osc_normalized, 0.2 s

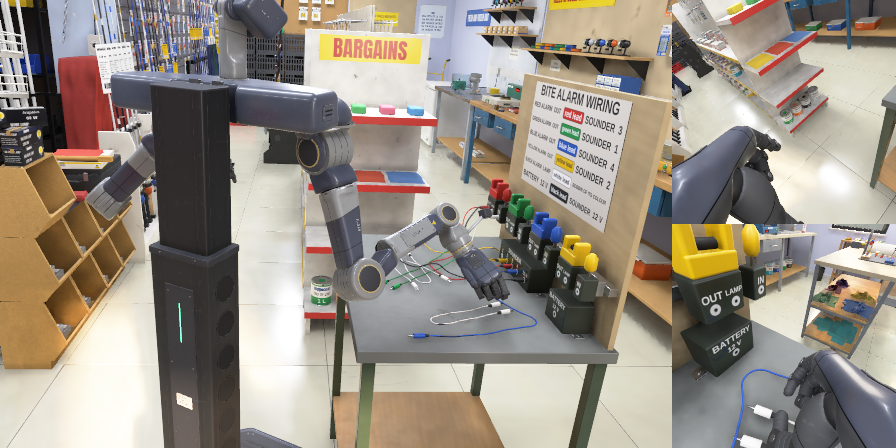R 300 -601 55, 37 -35 -86, -70 -71 -2, 9, tips 18 30 106, 18 64 108, 6 43 74, -10 40 66, -21 39 60. L 375 287 182, 4 -26 -97, -98 -17 0, 72, tips 15 12 123, 15 -106 124, 6 -44 74, -10 -40 66, -21 -39 59. Base. Camera -1003 -763 661, 85 40 -33, 44 -90 5

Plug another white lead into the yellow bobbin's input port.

[-0.032, 0.008, -0.050, 0.000, 0.013, 0.003, 0.81, 0.000, 0.000, 0.000, 0.000, 0.000, 0.000, 0.000, 0.000, 0.000, 0.000, 0.000, 0.000, 0.000, 0.000, 0.000, 0.003, 0.003, -0.002, 0.000, 0.000, 0.000, -0.50, 0.000, 0.000, 0.000, 0.000, 0.000, 0.000, 0.000, 0.000, 0.000, 0.000, 0.000, 0.000, 0.000, 0.000, 0.000, 0.000, 0.000, 0.000]
